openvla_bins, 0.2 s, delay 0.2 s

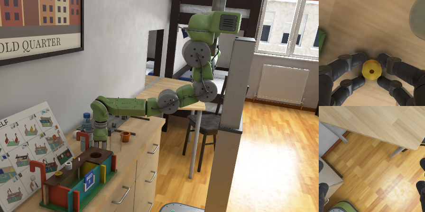R 310 -205 2147, -33 71 62, 87 -3 50, 126, tips 18 -74 147, 18 74 147, -18 74 147, -18 -74 147. L -287 238 1339, -8 94 32, -12 -32 94, 14, tips 18 14 147, 18 -16 147, -18 -17 146, -18 16 147. Base. Camera 686, 9 -94 -32

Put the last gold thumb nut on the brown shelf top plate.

128 128 128 128 128 128 255 128 128 128 128 128 128 128 128 128 128 128 128 128 128 128 128 128 128 0 128 124 128 128 130 128 128 130 128 128 125 128 128 128 128
